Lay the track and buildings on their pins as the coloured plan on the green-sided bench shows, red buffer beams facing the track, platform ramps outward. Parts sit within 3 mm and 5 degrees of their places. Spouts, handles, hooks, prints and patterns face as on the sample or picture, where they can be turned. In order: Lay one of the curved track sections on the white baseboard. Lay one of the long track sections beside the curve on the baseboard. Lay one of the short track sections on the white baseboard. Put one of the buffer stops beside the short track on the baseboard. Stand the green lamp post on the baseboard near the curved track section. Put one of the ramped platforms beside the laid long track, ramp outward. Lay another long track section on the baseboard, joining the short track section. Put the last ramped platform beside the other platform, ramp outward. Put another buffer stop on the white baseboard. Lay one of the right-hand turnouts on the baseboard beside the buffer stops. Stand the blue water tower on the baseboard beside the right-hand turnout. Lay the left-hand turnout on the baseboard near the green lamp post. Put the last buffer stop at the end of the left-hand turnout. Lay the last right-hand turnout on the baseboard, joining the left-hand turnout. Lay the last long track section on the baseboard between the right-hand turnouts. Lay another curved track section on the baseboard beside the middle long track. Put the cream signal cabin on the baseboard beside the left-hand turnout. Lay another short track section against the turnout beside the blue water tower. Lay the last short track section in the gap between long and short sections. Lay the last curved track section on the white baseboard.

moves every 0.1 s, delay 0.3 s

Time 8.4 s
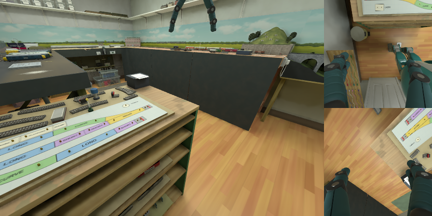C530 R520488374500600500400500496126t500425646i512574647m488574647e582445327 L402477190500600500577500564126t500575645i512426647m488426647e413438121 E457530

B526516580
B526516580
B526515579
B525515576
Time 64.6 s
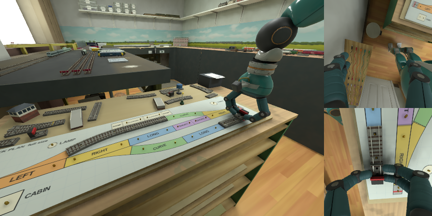C530 R568557334497600502459497591021t500479629i512517630m488517630e614444308 L405479194500600500579500561126t500575645i512426647m488426647e415441124 E457530

hold
R500501500
hold
Rt500507497i500495498m500494498
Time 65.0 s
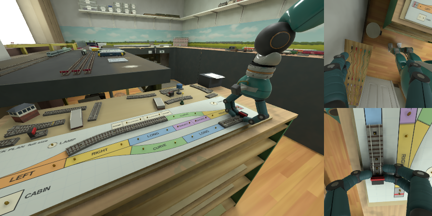C530 R568559334497600502459497591021t500479629i512517630m488517630e614445309 L405479194500600500579500562126t500575645i512426647m488426647e415440124 E457530

Rt500502499i500498499m500498499
Rt500499500i500501500m500501500
Rt500498500i500502500m500502500
Rt500496500i500504500m500504500
Rt500495501i500505500m500505500
Rt500495500i500507500m500506500
Rt500497500m500505500
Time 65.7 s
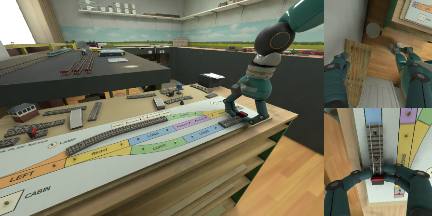C530 R568560334497600502459497591022t500478629i512517630m488518631e614445309 L405479194500600500579500562126t500575645i512426647m488426647e415440124 E457530

Rt500499500
hold
R500499500
R500494500
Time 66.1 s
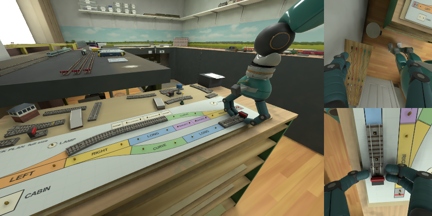C530 R568560334497600502459497591033t500473629i512524630m488524631e614445310 L405479194500600500579500561126t500575645i512426647m488426647e415440124 E457530

R499486501
R496476503500496500500
R491469506500491500500
R483470512500484500500
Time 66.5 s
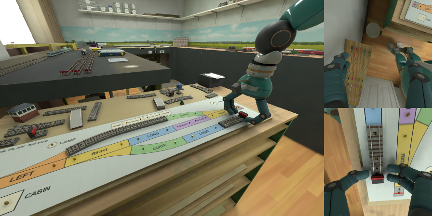C530 R568558334497600502459497591035t500473629i512525631m488525631e614445309 L405479194500600500579500562126t500575645i512426647m488426647e415440123 E457530

R476477518500476500500
R469488524499469499500
R465496527500465499500
R463500527500463500500
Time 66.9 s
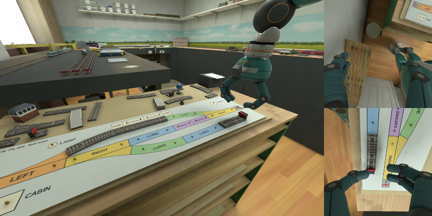C530 R563546338497600502443496582035t500473629i512525631m488525631e615441306 L405479194500600500579500562126t500575645i512426647m488426647e415441124 E457530

R463501527500462500500
R463501527500462500500
R463500528501462500500e472522524
R464500527501463500500e470520522
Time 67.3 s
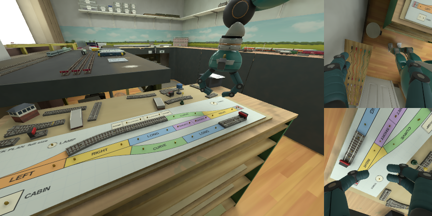C530 R548544349497600500410497543035t500473629i512525631m488525631e609449315 L405479194500600500579500561126t500575645i512426647m488426647e415440123 E457530

R466501525501465500500e470518519
R472503521501471500500e473516515
R479507516500478499500e477513511
R487509510500486500500
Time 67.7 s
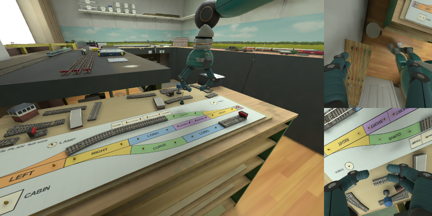C530 R534543360497600499400497495035t500473629i512525631m488525631e597459326 L405479194500600499579500561126t500575645i512426647m488426647e415440124 E457530

R493509505501493500500
R498507501501497500500
R500502500
hold
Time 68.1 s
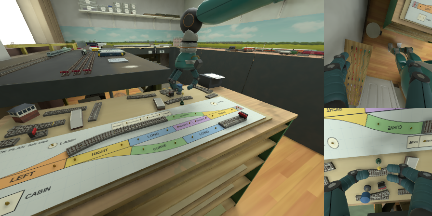C530 R524547367498600498408497461035t500473629i512525631m488525631e587465331 L405480194500600500579500562126t500575645i512426647m488426647e415441123 E457530

hold
R500500499t500504500i500497500m500497500
R499500498t500504499i500498499m500498499
R499500498t500503500i500497500m500497500
R499500498t500503499i500498499m500498499
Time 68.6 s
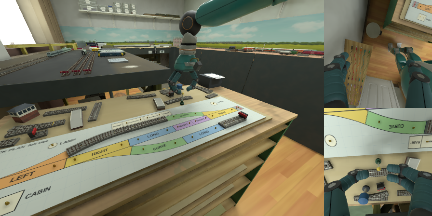C530 R524548367498600499409497459035t500473629i512525631m488525631e587466331 L405480194500600500579500562126t500575645i512426647m488426647e415441123 E457530

R499503498t500505498i500496499m500496499
R500507499t500500501i500499500m500499500
R500514500t500501500i500498500m500498500
R501519500t500497501i500501501m500501501
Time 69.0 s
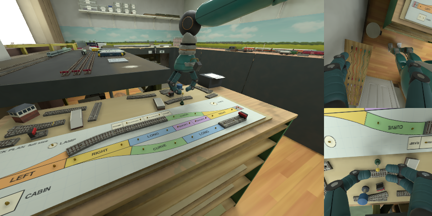C530 R524548366498600499409497459029t500477629i512523630m488523630e587466331 L405480194500600500579500562126t500575645i512426647m488426647e415441123 E457530

R500522500
R500522500
R500520500
R500515500
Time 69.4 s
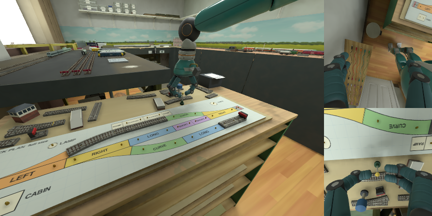C530 R524553366498600499409497459025t500479629i512521630m488521630e586469332 L405480194500600500579500562126t500575645i512426647m488426647e415441124 E457530

R501509500
hold
hold
Rt500505501i500496500m500496500
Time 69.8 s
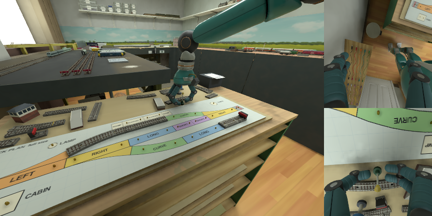C530 R524561366498600499409497459028t500477629i512522630m488522631e584473332 L405480194500600500579500562126t500575645i512426647m488426647e415441123 E457530

Rt500506501i500495500m500495500
hold
Rt500503500i500495500m500495500
Rt500502500i500495500m500495500
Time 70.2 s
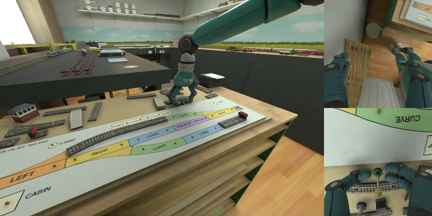C530 R524562366498600499409497459025t500479629i512520630m488520631e584473332 L405480194500600500579500562126t500575645i512426647m488426647e415441123 E457530

Rt500502500i500495500m500495500
Rt500503500i500495500m500495500
Rt500503500i500495500m500495500
Rt500499500i500495500m500499500
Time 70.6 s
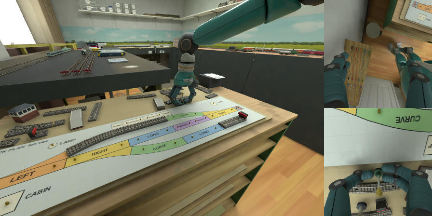C530 R524562366498600499409497459014t500483629i512514630m488514631e584473332 L405480194500600500579500562126t500575645i512426647m488426647e415441124 E457530

Rt500501499i500499499m500499499
Rt500503498i500499498m500498498
Ri500499498
R500499500t500504499i500498499m500497499
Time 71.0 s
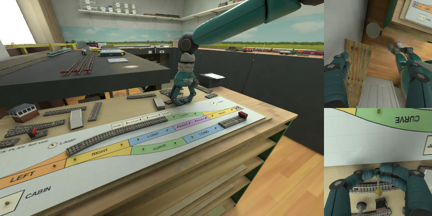C530 R524562366497600499409497459011t500483630i512511631m488512631e584473332 L405480194500600500579500562126t500575645i512426647m488426647e415441124 E457530

R500494500i500497499
R499487500
R495476496500501500500
R491469491500502500500
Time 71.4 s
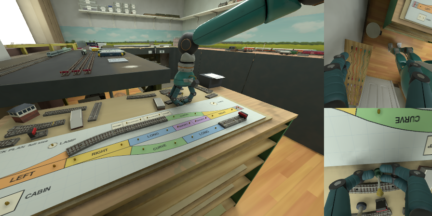C530 R524562366498600499409497459010t500485629i512512630m488512631e584473332 L405480194500600500579500561126t500575645i512426647m488426647e415441123 E457530

R484472483500503500500m500496498
R477480477500504500500e492491503
R474490474500504500500
R475497475499504500500
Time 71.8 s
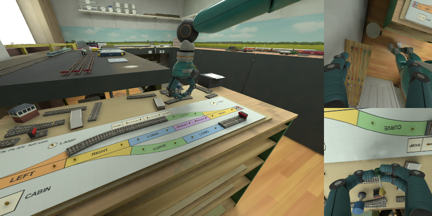C530 R521551363497600499408497461010t500485629i512511631m488512631e586469332 L405479194500600500579500562126t500575645i512426647m488426647e415441123 E457530

R482500482499503500500
R490501489500502500500
R495500494500501500500
R498500498
